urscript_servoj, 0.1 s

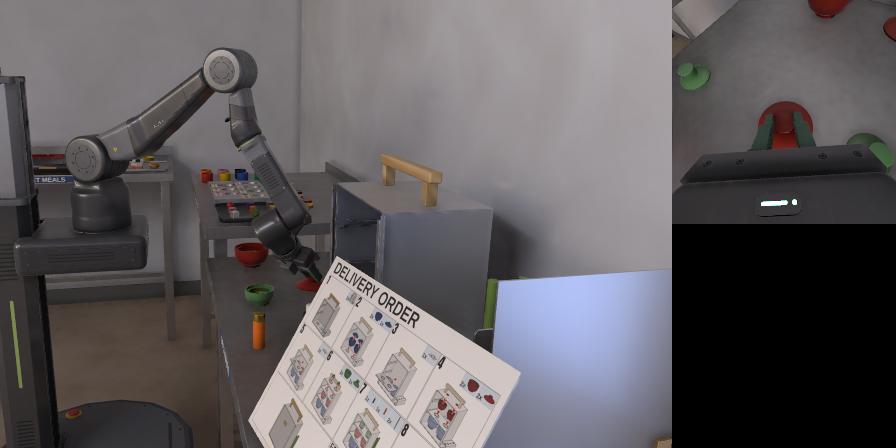R joints 31 66 81 76 42 50, 590 -167 790, 57 41 -71, 58 -81 0, 27. Torso joints 508. Base. Camera 226 -1624 1306, 27 93 -24, 96 -27 3
servoj([0.5393, 1.1436, 1.4084, 1.3270, 0.7325, 0.8722])
rq_move(192)
set_torso([0.508])
set_base([0.000, 0.000, 0.0000])

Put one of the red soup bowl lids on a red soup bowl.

servoj([0.5368, 1.1254, 1.4147, 1.3164, 0.7340, 0.8893])
rq_move(255)
set_base([0.000, 0.000, -0.0001])
